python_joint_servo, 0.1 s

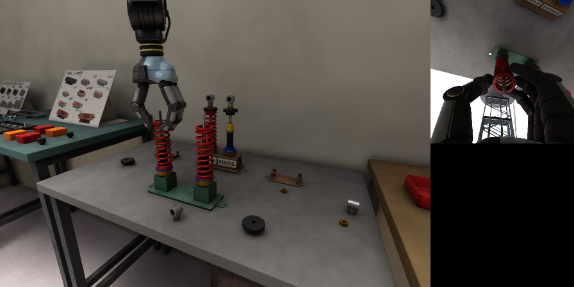R joints 4 31 22 110 -20 43 110, 655 130 212, -1 -5 -100, 18 -98 4, 40, tips 0 -30 176, 30 23 177, 0 34 179, -30 23 176. Torso joints 509. Camera 141 -244 343, 89 35 -30, 37 -93 0
arm.servo_j([0.063, 0.544, 0.376, 1.924, -0.344, 0.758, 1.912])
arm.gripper.move(0.040)
arm.move_thumb(0.000, -0.030, 0.176)
arm.move_index(0.030, 0.023, 0.177)
arm.move_middle(0.000, 0.034, 0.179)
arm.move_ring(-0.030, 0.023, 0.176)
torso.move(0.509)

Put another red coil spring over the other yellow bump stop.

arm.servo_j([0.066, 0.544, 0.381, 1.925, -0.349, 0.757, 1.894])
arm.gripper.move(0.039)
arm.move_thumb(0.000, -0.030, 0.175)
arm.move_ring(-0.030, 0.023, 0.177)
